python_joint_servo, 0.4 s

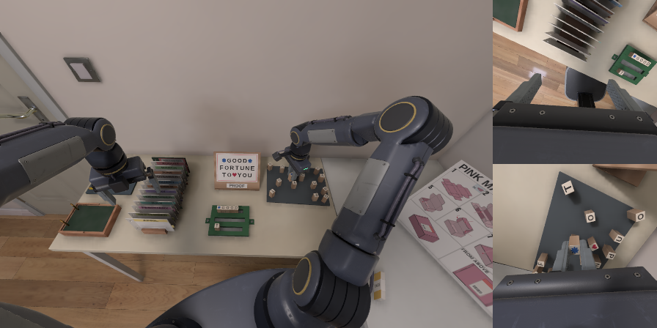R joints 38 37 23 97 -44 50 -84, 461 -373 107, 0 0 -100, 100 6 0, 16. L joints -23 22 -11 98 -17 66 20, 445 165 276, 0 0 -100, 0 -100 0, 110. Torso joints 526. Base. Camera 46 -27 776, 61 -22 -76, -34 -94 0
right.servo_j([0.656, 0.640, 0.396, 1.685, -0.763, 0.876, -1.475])
right.gripper.move(0.016)
left.servo_j([-0.398, 0.381, -0.193, 1.716, -0.299, 1.146, 0.352])
left.gripper.move(0.110)
torso.move(0.526)
base.move(0.000, 0.000, 0.000)

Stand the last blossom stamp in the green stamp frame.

right.servo_j([0.376, 0.625, 0.319, 1.875, -0.795, 0.793, -0.939])
right.gripper.move(0.000)
